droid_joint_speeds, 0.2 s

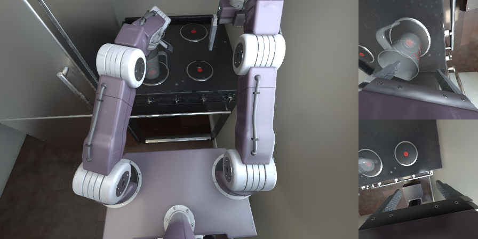R joints 3 46 23 0 110 -3, 516 -215 1199, 0 0 -100, 0 -100 0, 110. L joints -18 50 56 -31 67 -90, 609 143 1061, 30 41 -86, -86 50 -6, 110. Torso joints 703. Camera 7 -4 1595, 45 -3 -89, -6 -100 0

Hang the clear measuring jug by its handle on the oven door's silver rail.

[0.00, -0.02, 0.03, 0.00, -0.01, 0.00, 0.00, 0.07, 0.12, 0.01, -0.03, -0.15, 0.02, 0.00, 0.000]
